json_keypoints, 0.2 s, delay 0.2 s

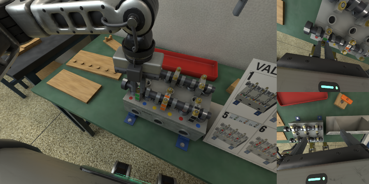R 468 -178 360, 0 0 -100, 0 -100 0, 110. L 340 77 174, 0 0 -100, -1 -100 0, 13. Base. Head 14 53. Camera 112 18 470, 58 15 -80, 25 -97 0
{"right": {"points": [468.3, -177.8, 479.8, 468.3, -112.8, 359.8, 468.4, -242.8, 359.8]}, "left": {"points": [339.5, 76.8, 293.9, 339.7, 60.7, 173.9, 340.1, 93.2, 173.9]}, "base": [0.0, 0.0, 0.000], "head": [0.252, 0.931]}

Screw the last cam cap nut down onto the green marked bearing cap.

{"right": {"points": [468.1, -178.1, 478.6, 468.1, -113.1, 358.6, 468.2, -243.1, 358.6]}, "left": {"points": [339.7, 77.4, 293.8, 328.3, 68.8, 173.8, 351.6, 85.3, 173.8]}, "base": [0.1, 0.0, 0.000]}
